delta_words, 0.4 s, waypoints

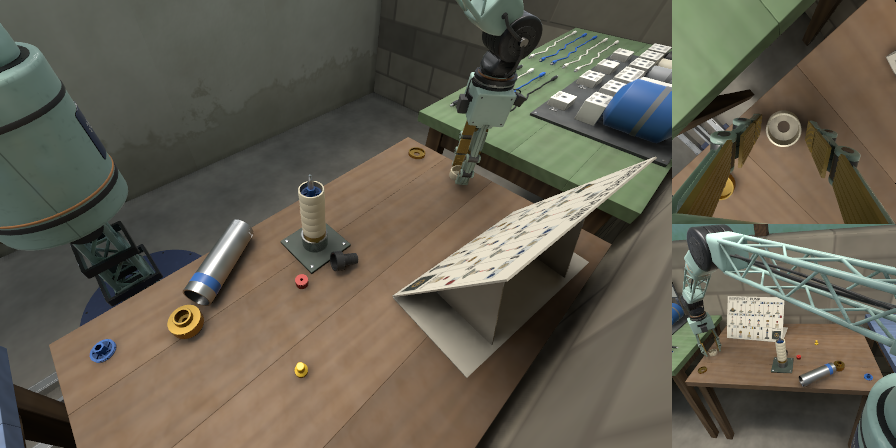R 354 551 710, 0 100 0, -14 0 -99, 69. Camera 584, 0 74 67, 100 0 0

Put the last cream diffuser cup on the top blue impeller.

R close 27
